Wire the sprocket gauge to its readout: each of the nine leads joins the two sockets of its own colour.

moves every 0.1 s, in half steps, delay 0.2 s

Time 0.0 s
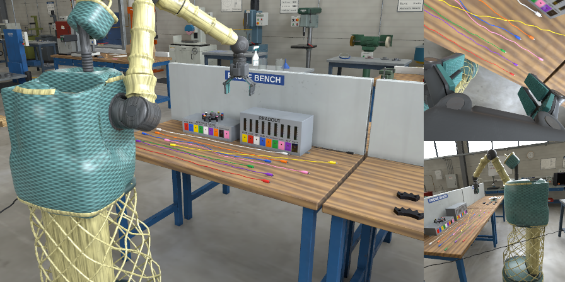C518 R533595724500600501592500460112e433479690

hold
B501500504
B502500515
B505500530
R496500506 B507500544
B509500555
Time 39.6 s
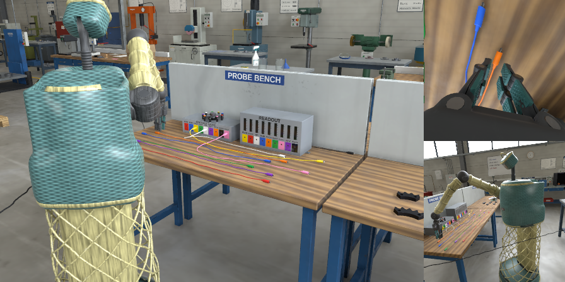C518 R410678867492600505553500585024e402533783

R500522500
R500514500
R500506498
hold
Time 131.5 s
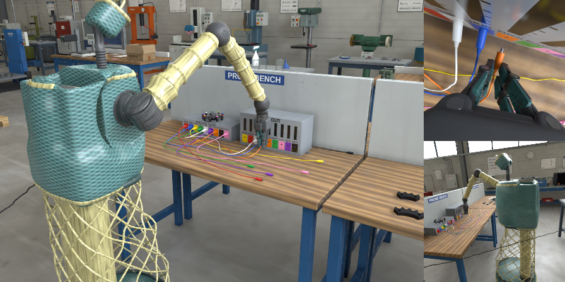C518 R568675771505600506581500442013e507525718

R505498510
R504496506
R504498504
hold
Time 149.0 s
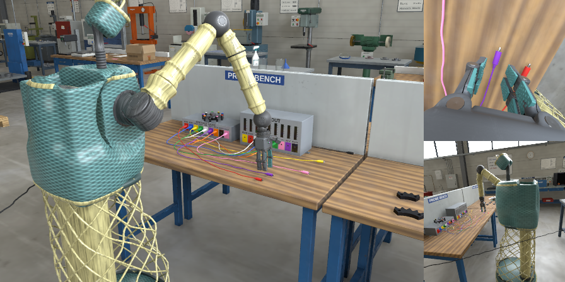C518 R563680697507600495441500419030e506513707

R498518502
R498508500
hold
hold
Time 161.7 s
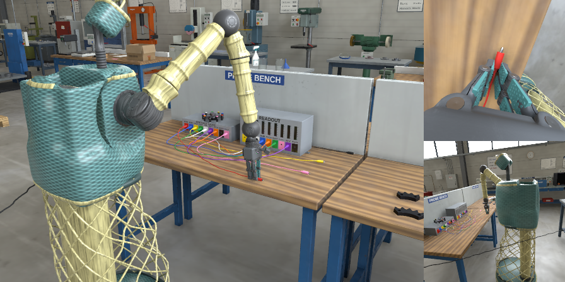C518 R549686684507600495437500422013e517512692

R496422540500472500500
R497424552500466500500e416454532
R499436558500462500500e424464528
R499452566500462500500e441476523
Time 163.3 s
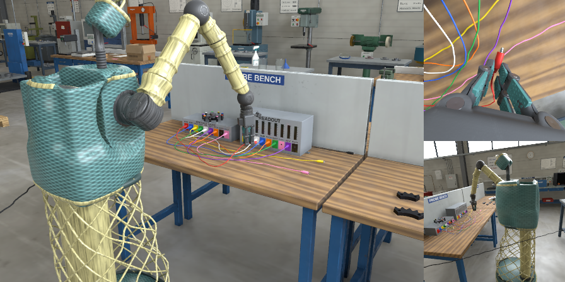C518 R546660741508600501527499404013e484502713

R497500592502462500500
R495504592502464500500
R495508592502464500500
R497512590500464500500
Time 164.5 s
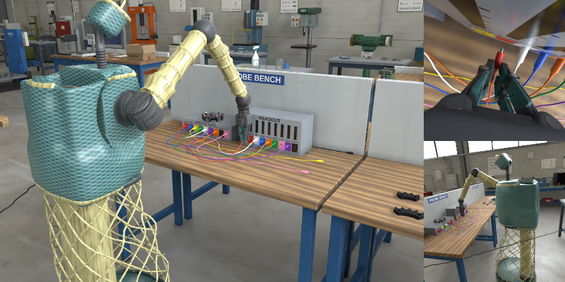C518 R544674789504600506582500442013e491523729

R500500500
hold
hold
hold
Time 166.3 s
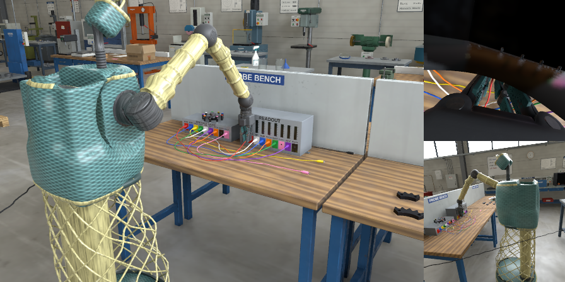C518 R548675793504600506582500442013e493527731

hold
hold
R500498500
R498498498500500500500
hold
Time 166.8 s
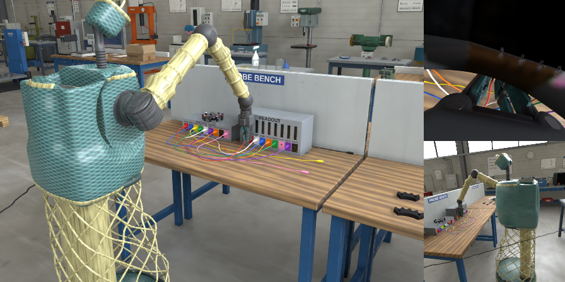C518 R548675793504600506582500442013e493527731

hold
R498498498500500500511
hold
hold
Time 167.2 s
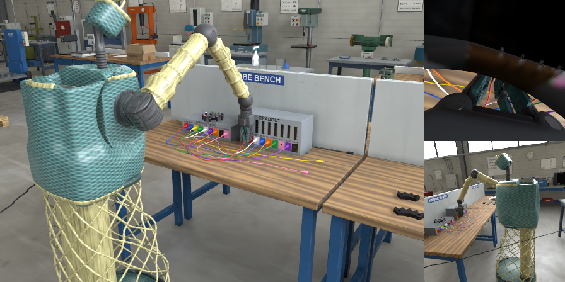C518 R548675793504600506582500442013e493527731

hold
R498498498
R496480492
R497458480500504500500
R508446454500516500500
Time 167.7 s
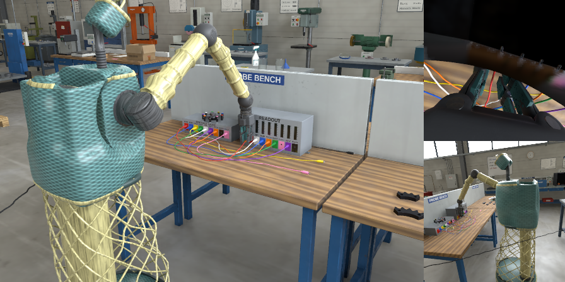C518 R548675793504600506581500442024e492526731

R526448431500528500500
R548460420500534500500
R564474423500536500532
R576484428498538500500
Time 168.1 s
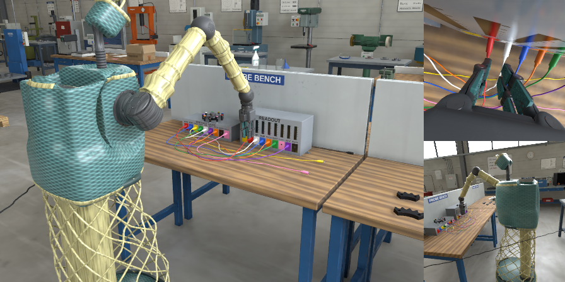C518 R549666786505600506577500436024e490517725

R582492432498538500500
R585496436498536500500
R587500436500534500500
R587500436500534498500
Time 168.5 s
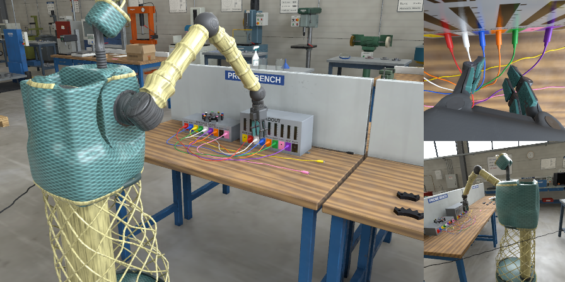C518 R565660768507600504554500416056e495515719

R587500436498536498500
R585498440498536498500e530526496
R585500440500534498500e534530494
R587500438500534498500e539530490
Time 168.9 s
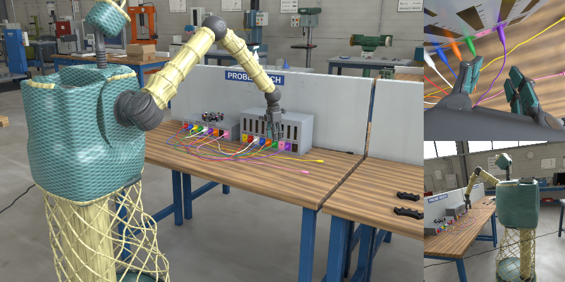C518 R585660755507600502530500404056e504519715

R589500439500536498500
R591502443500536498500
R591506449498536500500
R594514463498536498500
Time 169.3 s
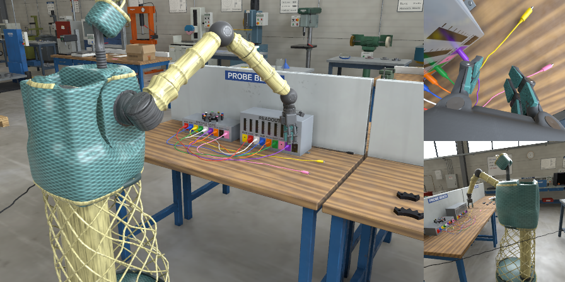C518 R604660742508600500504500400056e512525713

R593524479500536498500
R582538496500532498500
R568548508500526498500
R538548510500514498500
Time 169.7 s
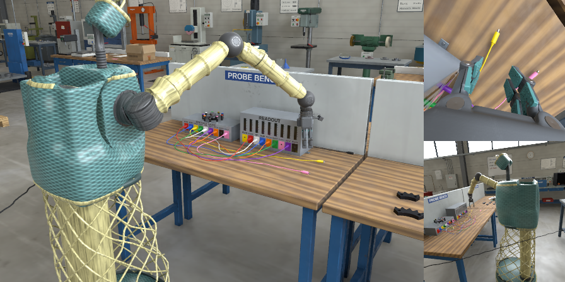C518 R624663734508600498477500403056e523538712

R512538507
R498518502
hold
hold
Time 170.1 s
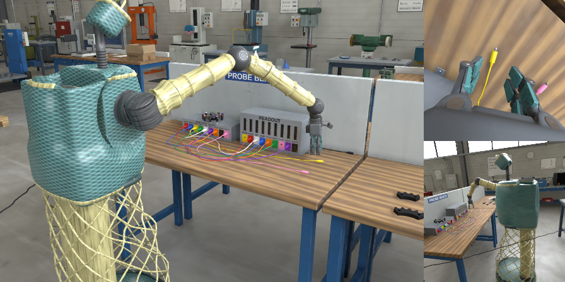C518 R634672735507600496465499406056e530553713

hold
hold
hold
hold
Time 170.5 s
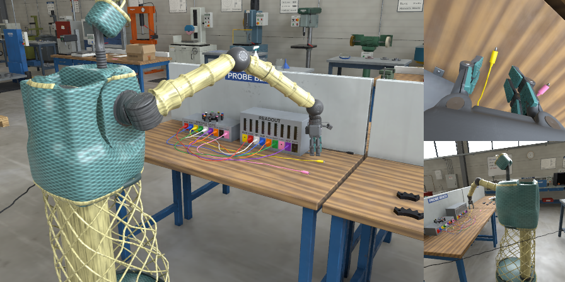C518 R633674735508600497465500406056e530553713

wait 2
R500520508500502500468
R499542512
R499552510
R502548506
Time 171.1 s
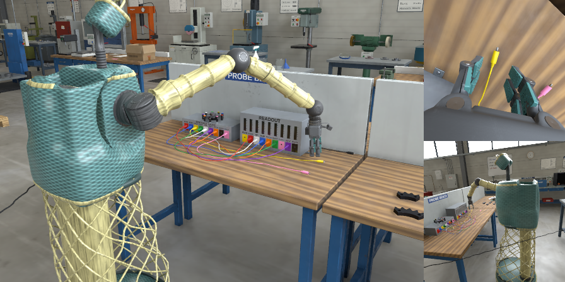C518 R633675735508600497465500406056e530554713

R500534502500500498500
R498520500
hold
R498506500500500500476
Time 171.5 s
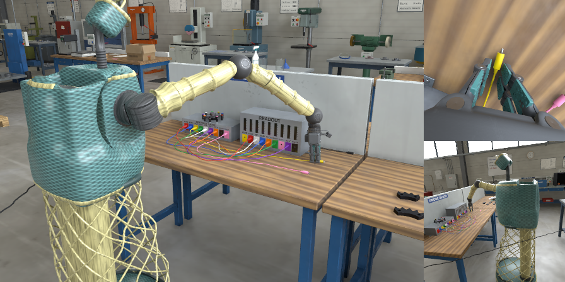C518 R634685737508600497464500407024e532562714

hold
hold
hold
hold
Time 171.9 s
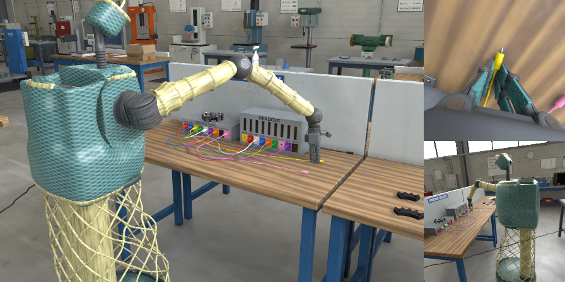C518 R634685737508600497464500407013e532562714

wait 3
R496480500
R494452500498496500500
R490418505500490500500e478442501
R481396511500484500500
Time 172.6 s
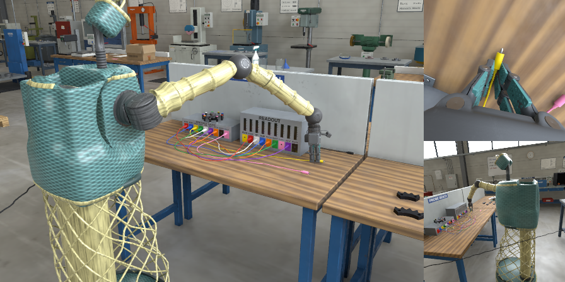C518 R634685737508600497464500407013e532561714

R477388515500480500500
R477388515498478502500
R477390515498476502500
R475390515500476502500
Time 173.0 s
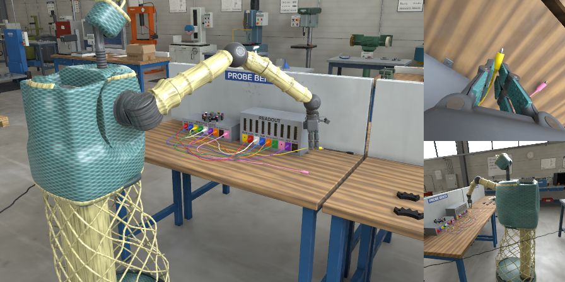C518 R630665739509600498475501403013e526546713

R467392520500476502500
R457398526500476502500
R440414535500474500500
R426432542500472500500e438436505
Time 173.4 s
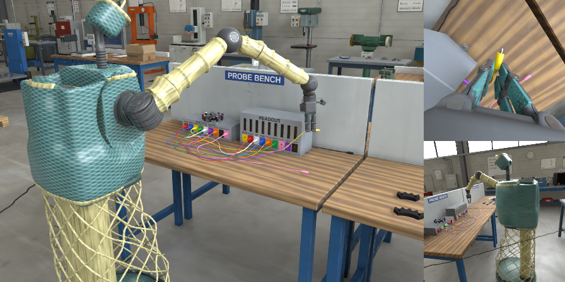C518 R625642742509600499492500400013e518529710

R411454549498472502500
R403474553498474502500
R401490553500476502500
R401496553500478502500
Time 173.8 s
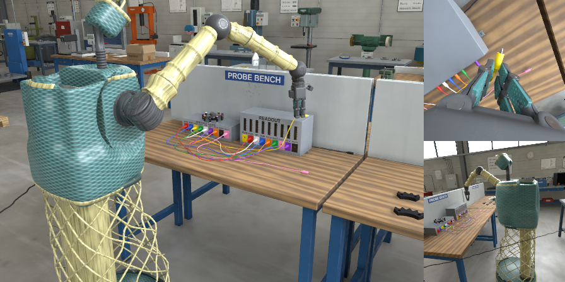C518 R610627750509600501512500401013e505515710

R401498555500478502500
R399500555500478500500
R399500555500478500500
R399498555500478502500e441478515
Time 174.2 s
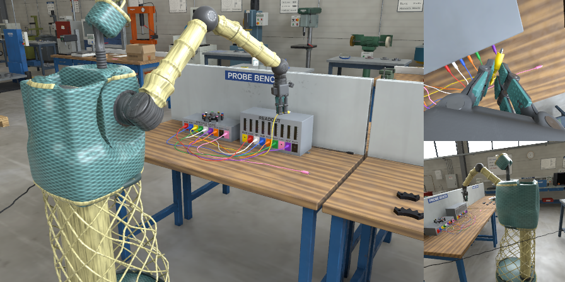C518 R589625761508600502529499404013e492507713

R401498553500478502500e443482513
R403502553500478502500e447484511
R403512553500476502500e455488514
R407526553500474502500e463496516
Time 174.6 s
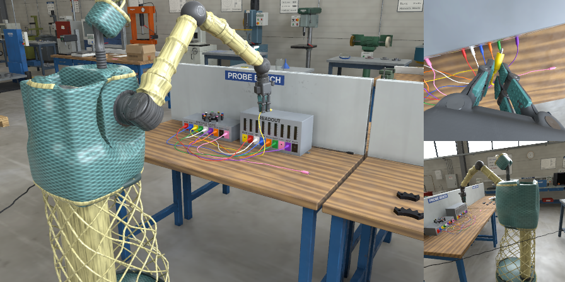C518 R567626773508600503544499410013e479502716

R417548550502472502500e479508521
R431568546502472502500e497520524
R450588539500474500500e517534529
R464600530500476500500e530544532
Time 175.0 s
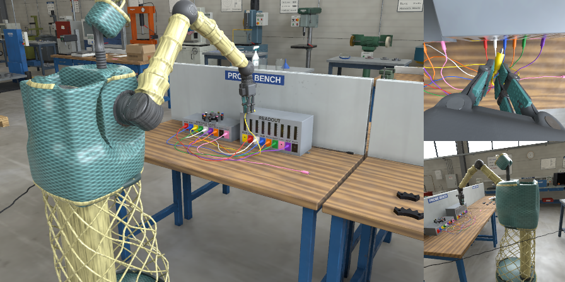C518 R549630783507600504559499419013e470501720

R475606525502478502500e538552532
R483606521502478500500e540556532
R487604517500480500500
R489594513500486500500
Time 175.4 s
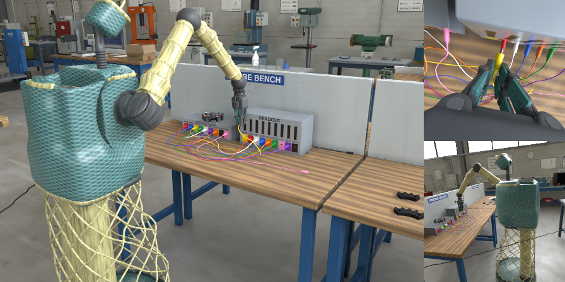C518 R538652791505600505574500433013e475510727

R492574508502492500500
R496548502
R500520498
R500506498
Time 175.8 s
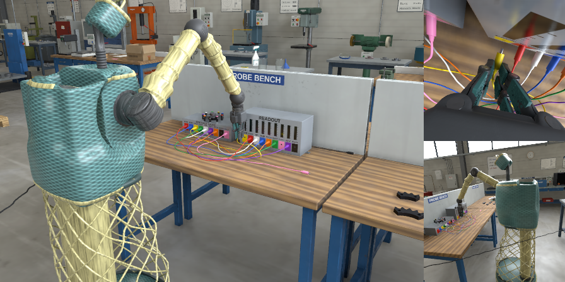C518 R536672794504600506581500442013e483522733

hold
hold
hold
hold
hold
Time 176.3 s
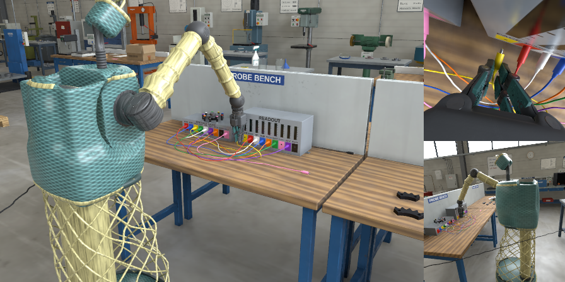C518 R536675794505600507581500442013e484524734

hold
hold
hold
R504498506
R509498515498500500500
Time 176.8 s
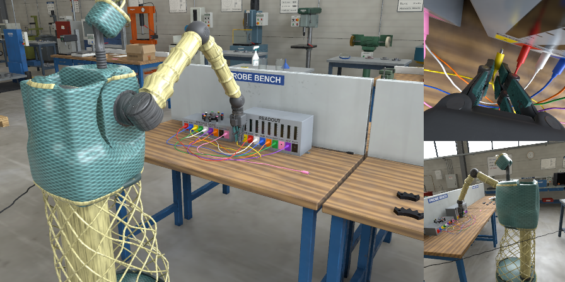C518 R536675794505600507581500442013e484524734

R509500515
R509500515
R509500515502500498500
R509498515504500496500
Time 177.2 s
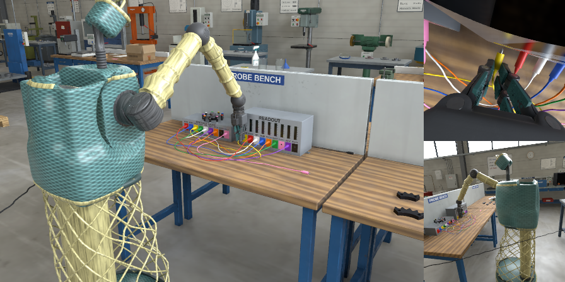C518 R538675797505600506581500442013e484526735

R511498517
R513498519
R513498517504500496500
hold
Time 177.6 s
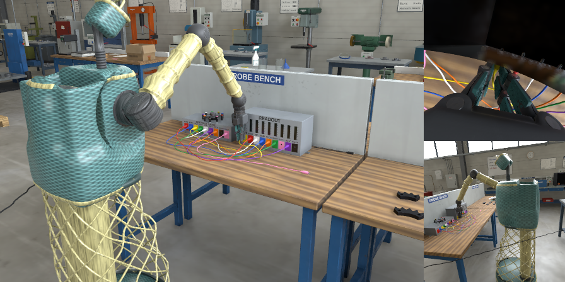C518 R539675798505600506581499442013e484527736

R507498510504502498500
R504498504502502500500
R502498504
hold
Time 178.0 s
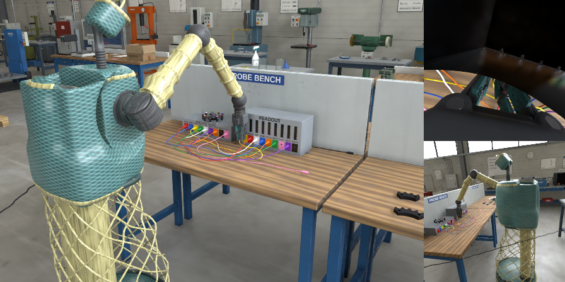C518 R540675799505600507581500442013e485527736

hold
R500498500
R498498498
R498498498500500500500
hold
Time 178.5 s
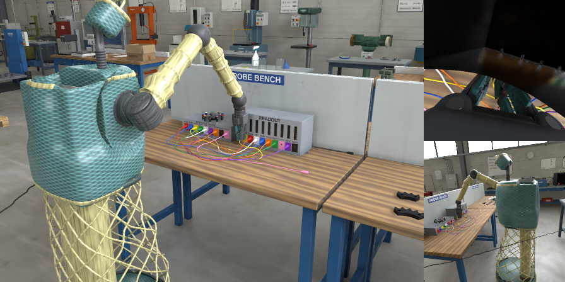C518 R540675799505600507581500442013e485527736

hold
hold
R500498500502500498500
R506498506
R509498513502500498500
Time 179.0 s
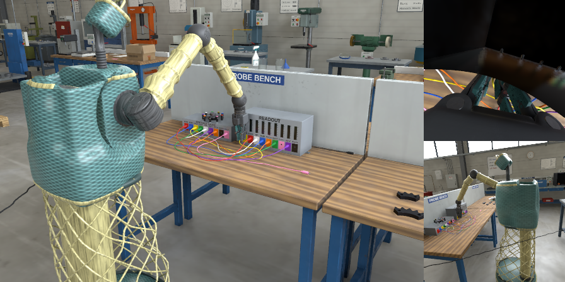C518 R540675799505600507581500442013e485527736

R511498515
R509498513
R506498506
R504498502502500498500
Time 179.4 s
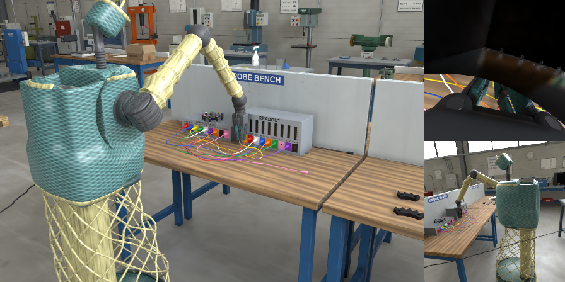C518 R540675799505600507581500442013e485528736

R502498502
hold
hold
R500498500
R498498498500500500500
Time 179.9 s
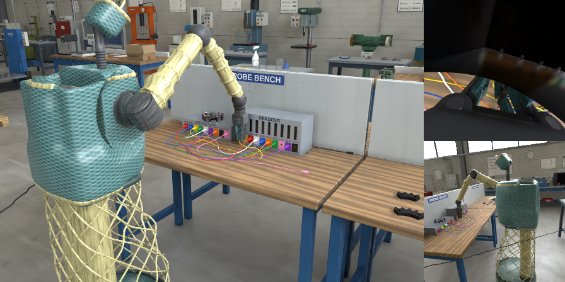C518 R540675799505600507581500442013e485527736

hold
hold
R498498498500502500511
hold
R498498498500500500500
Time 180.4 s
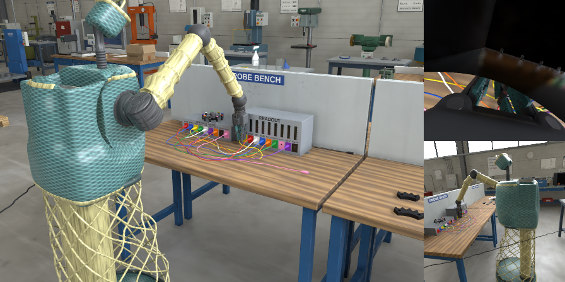C518 R540675799505600507582500442013e485527736

hold
R498496498
R496478492500502500500
R495458478500506500500
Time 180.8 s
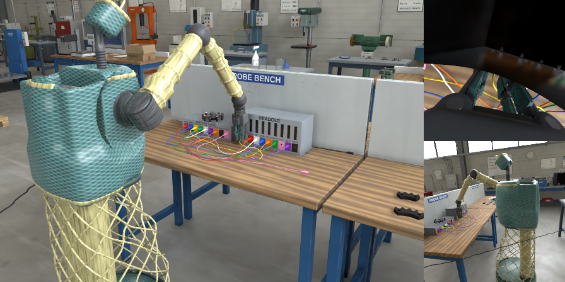C518 R540675799505600507581500442024e485527736

R507446450500518500500
R524446429500530500500
R540460416500536500500
R549474414498538500532e499472476
